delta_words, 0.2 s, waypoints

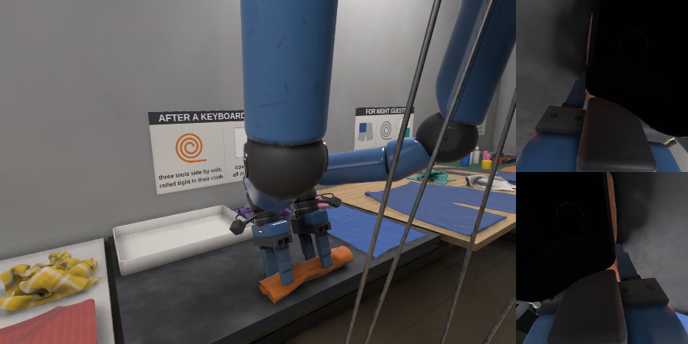R 138 356 622, 17 94 -29, -48 34 81, 48. L 36 356 561, 17 94 -29, 48 -34 -81, 50. Base. Camera 388, -1 20 98, 100 4 0

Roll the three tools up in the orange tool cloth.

R left 5 down 2 away 8 tipaway 5 tipleft 3 close 3 L left 4 down 2 away 8 tipaway 5 tipleft 3 B500500500
